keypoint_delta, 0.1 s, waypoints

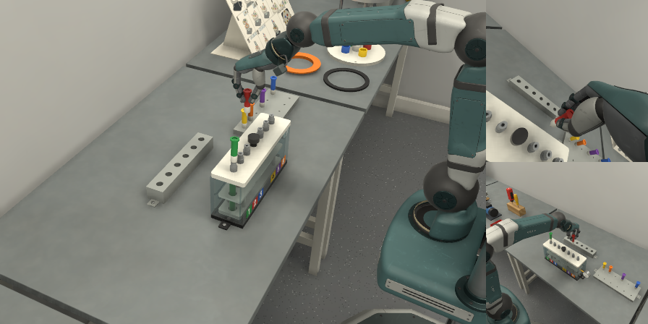R 24 686 1135, -5 100 3, -87 -6 49, 6, tips 15 36 124, 24 55 125, 5 59 125. Base. Camera 938, 1 62 79, 100 -2 0

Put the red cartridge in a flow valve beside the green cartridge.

R492493443495500501503501492t502518493i498491496m500490495 B499500500
